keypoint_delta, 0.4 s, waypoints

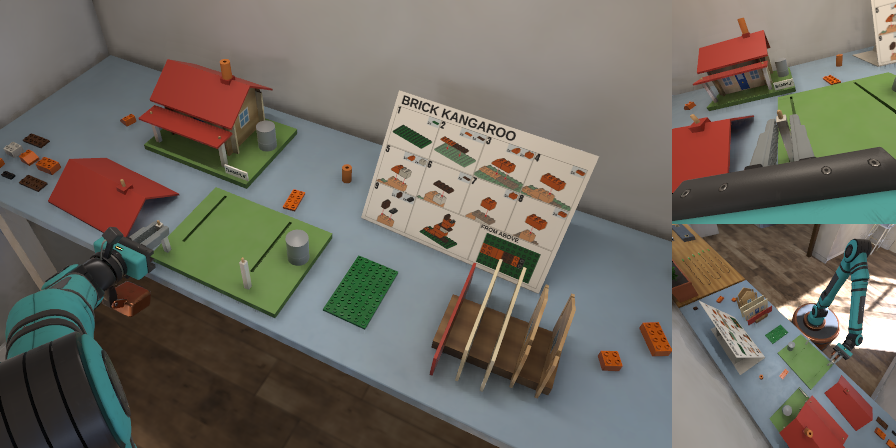R -371 890 797, 46 21 86, 88 0 -47, 17. Base. Camera 977, 0 74 68, 100 0 0

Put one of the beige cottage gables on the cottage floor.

R487493471490500504509500494 B500500500
